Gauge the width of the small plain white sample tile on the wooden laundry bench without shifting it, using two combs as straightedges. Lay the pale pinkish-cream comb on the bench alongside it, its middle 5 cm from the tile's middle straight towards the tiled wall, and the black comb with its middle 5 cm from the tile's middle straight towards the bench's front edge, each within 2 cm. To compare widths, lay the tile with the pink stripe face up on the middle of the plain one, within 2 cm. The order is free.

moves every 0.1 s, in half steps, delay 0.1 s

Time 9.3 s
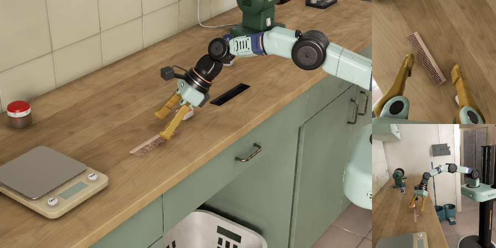C528 R486676579439579490484500599084e568621565

R502522501501500498500
R505514495501500496500
R511506488502502494489
R521502476502502486500
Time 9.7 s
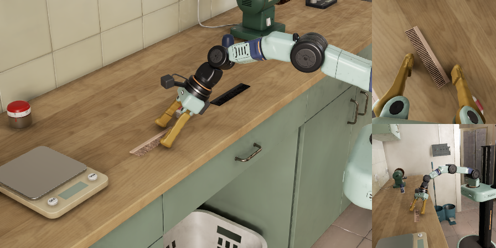C528 R487680578440580491484500599084e568622565

R529502466503504480480
R532502463504504478500
R533502461502504476480
R535504462502506476500
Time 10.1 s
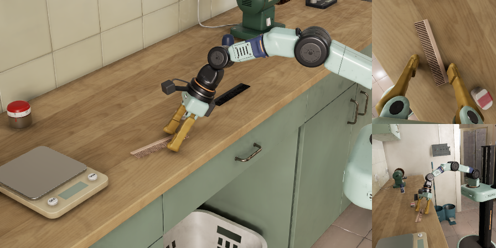C528 R493680571452587494487500599060e568617561

R535504462502506476492
R535504460502504476500
R534504463502504478500
R525504474500502484500
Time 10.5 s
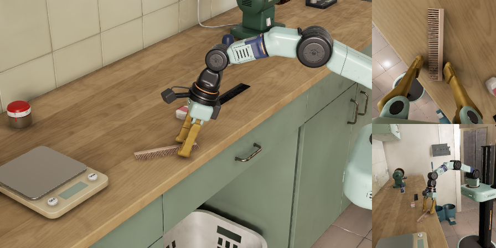C528 R499681564466594497491499600046e568615556

R517504482501502490500
R509504490500500494500
R503504495499500498497
hold
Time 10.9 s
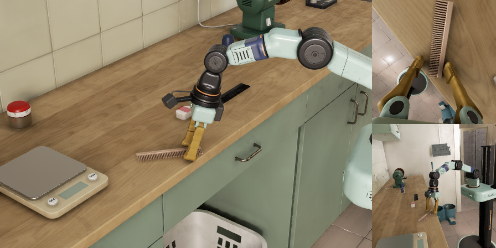C528 R503681560474597499493500600046e568615553

hold
hold
hold
hold
R501504502500492500500
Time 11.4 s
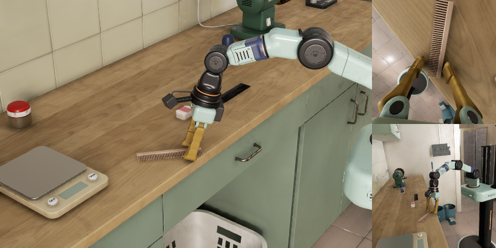C528 R503681560474596498493500600043e568615553

R501504504500486500500
R502504507500486500500
R504506507500486500500
hold
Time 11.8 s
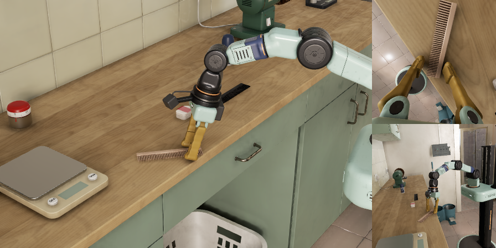C528 R503681560474596496486500599043e568615554

R502506507501496498500
R501506504501498498476
R501506504
hold
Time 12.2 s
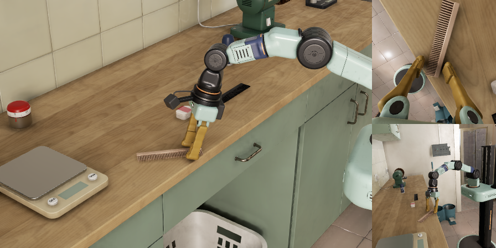C528 R503681560474597495482500598043e568615554

hold
hold
hold
hold
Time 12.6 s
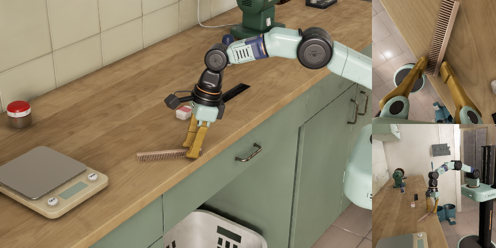C528 R504681561475597495482500598030e568616554

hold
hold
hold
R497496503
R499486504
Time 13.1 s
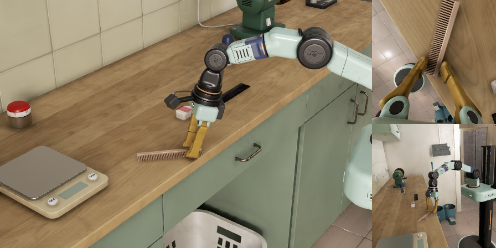C528 R504681561475597495482500598029e568616554

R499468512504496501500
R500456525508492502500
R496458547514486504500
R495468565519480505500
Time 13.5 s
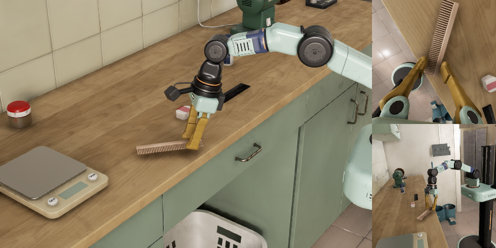C528 R503676563475597497480498598030e568614555

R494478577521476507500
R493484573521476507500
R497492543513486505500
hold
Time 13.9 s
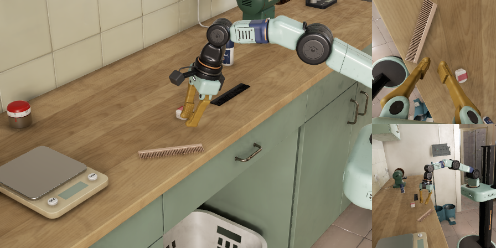C528 R503670577470595505466484593019e569615560

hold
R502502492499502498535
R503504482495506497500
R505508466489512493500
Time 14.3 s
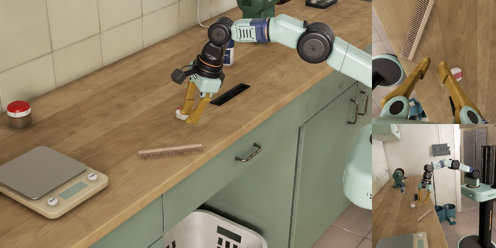C528 R503669579469595507463481591019e569615560

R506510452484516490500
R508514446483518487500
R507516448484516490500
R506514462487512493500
